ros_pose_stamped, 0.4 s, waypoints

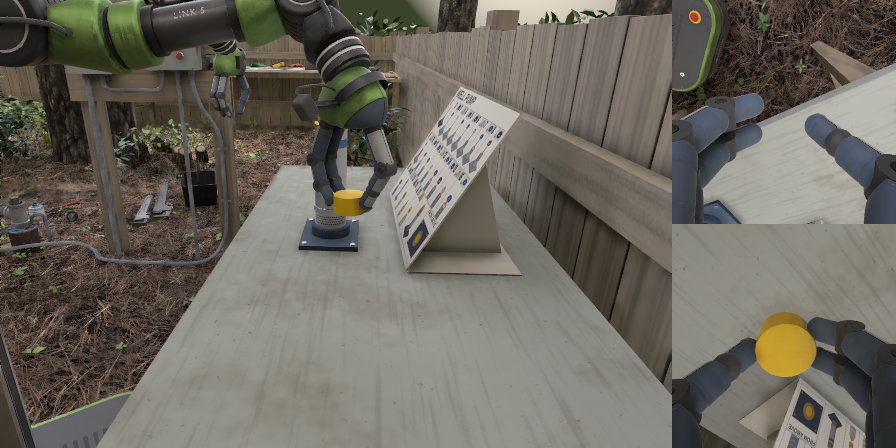R 372 -488 182, -1 -1 -100, -24 97 -1, 32, tips 0 -25 145, 12 24 147, -12 24 146. L 521 221 192, 0 0 -100, 94 34 0, 29, tips 0 24 145, 12 -23 147, -12 -23 146. Base. Camera 34 -935 365, 54 76 -37, 82 -57 1
right_pose: {position: {x: 0.3716, y: -0.4881, z: 0.1816}, orientation: {x: 0.120, y: -0.993, z: 0.006, w: 0.006}}
right_gripper: {position: 0.0316}
right_thumb: {thumb_x: 0.0000, thumb_y: -0.0248, thumb_z: 0.1447}
right_index: {index_x: 0.0115, index_y: 0.0242, index_z: 0.1468}
right_middle: {middle_x: -0.0115, middle_y: 0.0235, middle_z: 0.1463}
left_pose: {position: {x: 0.5213, y: 0.2206, z: 0.1924}, orientation: {x: 0.572, y: 0.820, z: -0.001, w: 0.000}}
left_gripper: {position: 0.0290}
left_thumb: {thumb_x: 0.0000, thumb_y: 0.0235, thumb_z: 0.1450}
left_index: {index_x: 0.0115, index_y: -0.0225, index_z: 0.1467}
left_middle: {middle_x: -0.0115, middle_y: -0.0226, middle_z: 0.1464}
base: {forward: 0.0000, left: 0.0000, turn_left: 0.000}

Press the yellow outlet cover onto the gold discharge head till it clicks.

right_pose: {position: {x: 0.4446, y: -0.3774, z: 0.2657}, orientation: {x: 0.168, y: -0.986, z: 0.004, w: 0.006}}
right_gripper: {position: 0.0168}
right_thumb: {thumb_x: 0.0000, thumb_y: -0.0047, thumb_z: 0.1374}
right_index: {index_x: 0.0115, index_y: 0.0060, index_z: 0.1405}
right_middle: {middle_x: -0.0115, middle_y: 0.0073, middle_z: 0.1410}
left_gripper: {position: 0.0292}
left_thumb: {thumb_x: 0.0000, thumb_y: 0.0245, thumb_z: 0.1450}
left_index: {index_x: 0.0115, index_y: -0.0230, index_z: 0.1468}
left_middle: {middle_x: -0.0115, middle_y: -0.0232, middle_z: 0.1464}
